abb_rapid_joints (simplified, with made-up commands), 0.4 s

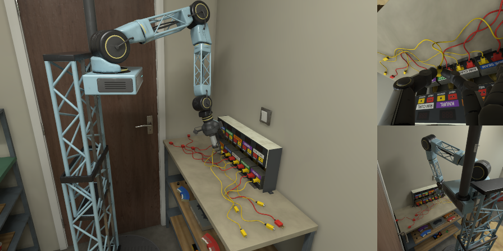R joints -34 67 -19 124 -3 -26 -42, 590 84 173, 36 -12 -93, 29 96 -1, 7, tips 0 -19 175, 30 125 156, 0 12 177, -30 124 157. Torso joints 954. Base. Camera 285 -1076 737, 11 94 -34, 99 -11 2
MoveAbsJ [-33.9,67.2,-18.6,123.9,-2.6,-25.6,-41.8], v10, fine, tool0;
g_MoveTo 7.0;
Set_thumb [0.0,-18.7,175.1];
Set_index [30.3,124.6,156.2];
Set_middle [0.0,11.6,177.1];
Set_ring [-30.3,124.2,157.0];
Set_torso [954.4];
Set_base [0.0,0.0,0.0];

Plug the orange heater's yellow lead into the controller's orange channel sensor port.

MoveAbsJ [-30.0,64.6,-18.3,121.9,-20.2,-28.2,-51.3], v150, fine, tool0;
g_MoveTo 0.0;
Set_thumb [0.0,5.2,164.2];
Set_index [30.3,124.9,156.0];
Set_middle [0.0,-21.5,158.0];
Set_ring [-30.3,124.3,156.9];
